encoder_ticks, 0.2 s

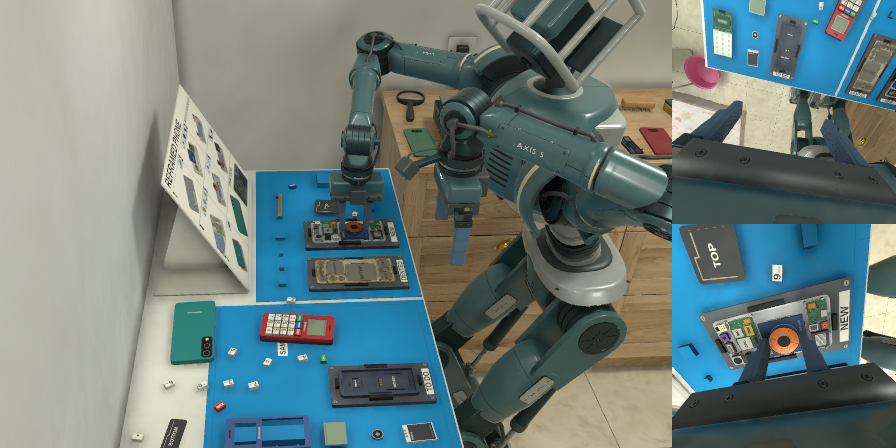R joints 89 40 -104 119 -98 77 -9, 369 -127 37, 0 0 -100, -100 0 0, 41. L joints 10 121 20 125 133 -95 40, 277 311 320, 0 0 -100, 0 -100 0, 110. Torso joints 351. Base. Camera 556 1292 1032, -8 -82 -57, -100 8 3
3058,2498,863,3403,929,2929,1942,41,2166,3424,2276,3474,3559,971,2502,110,351,0,0,2048

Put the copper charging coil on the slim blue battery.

3056,2498,863,3401,931,2930,1940,39,2166,3424,2276,3474,3559,972,2502,110,351,0,0,2048
